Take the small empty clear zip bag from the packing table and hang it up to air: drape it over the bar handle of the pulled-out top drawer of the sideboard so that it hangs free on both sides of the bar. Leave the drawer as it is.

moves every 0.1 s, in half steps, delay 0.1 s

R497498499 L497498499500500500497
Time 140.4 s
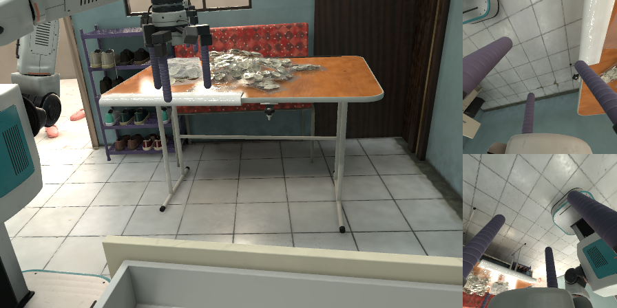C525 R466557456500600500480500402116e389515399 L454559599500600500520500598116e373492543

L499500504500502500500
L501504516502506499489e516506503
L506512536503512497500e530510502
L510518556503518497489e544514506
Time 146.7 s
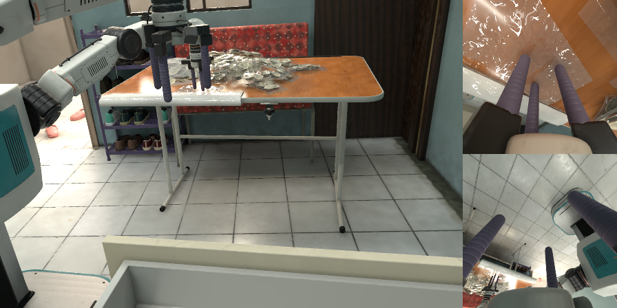C525 R466557456500600500480500402116e389515399 L461616681503600503574496567036e401548600

hold
L496504499500498500500
hold
hold
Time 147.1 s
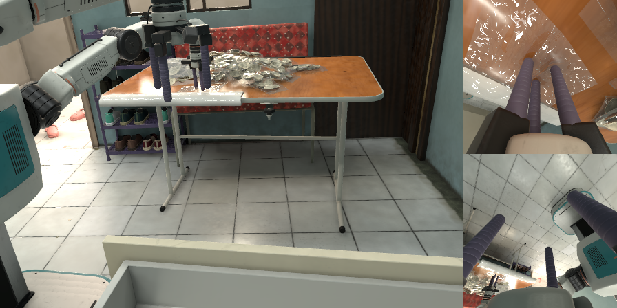C525 R466557455500600500480500402116e389515399 L462616681503600502573496568036e401549600

L489504499
L483504499498500501500
L475504502497500503500
L470504504495498504500
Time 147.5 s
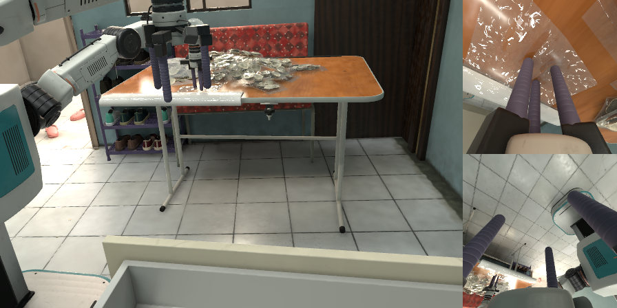C525 R466557455500600500480500402116e389515399 L460616682502600502573497568036e401548601

L471504501494500502500
L475502500494500500490
L483502499494500500490
L491502499496502499490
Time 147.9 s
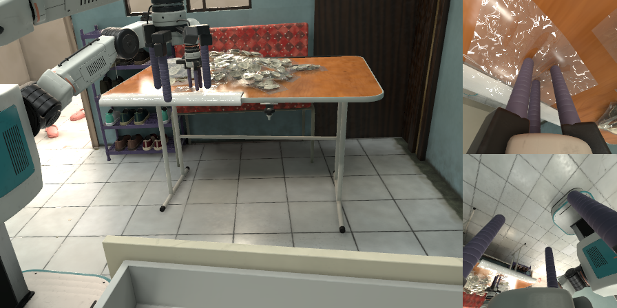C525 R466557456500600500480500402116e389515399 L455616682501600498573501568036e399548603

L497504497497502499490
L497504497500502500493
hold
hold
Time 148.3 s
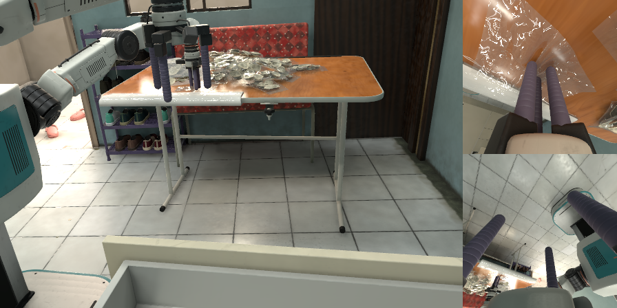C525 R466557456500600500480500402116e389515399 L455616683501600497574502567019e398550604

hold
L497496497
L497488497498500501519
L501484496
L502484495500502500540
L504488492501502497540
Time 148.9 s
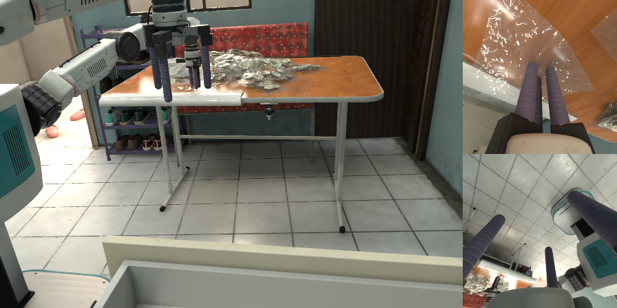C525 R466557456500600500480500402116e389515399 L455615683500600496574503567019e398552604

L504494492499502498540
L501496496500504500522
L497502497500504500500
hold
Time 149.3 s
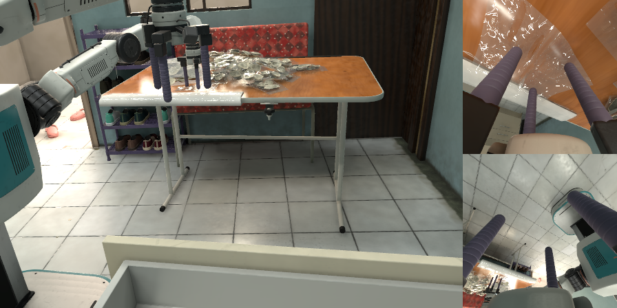C525 R466557456500600500480500402116e389515399 L456614682501600496576502565082e399552604

hold
L497496497
hold
hold
